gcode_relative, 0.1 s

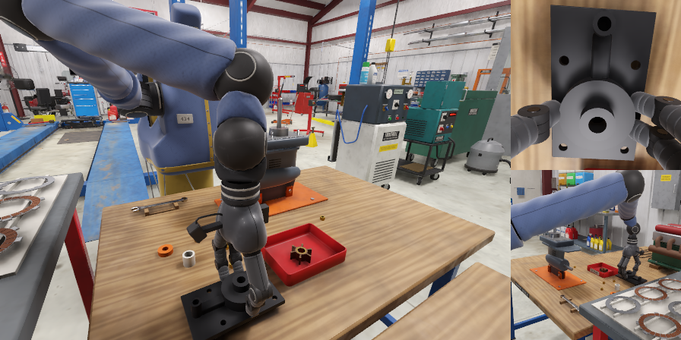R 914 -161 43, -1 0 -100, -100 2 1, 64, tips 0 -44 176, 15 43 178, -15 43 178. Camera 1212 -310 384, -81 48 -33, 50 87 2

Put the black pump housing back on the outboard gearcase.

G91 G1 X-0.8 Y1.1 Z21.4 A0.0 B0.0 C0.0 S49.5
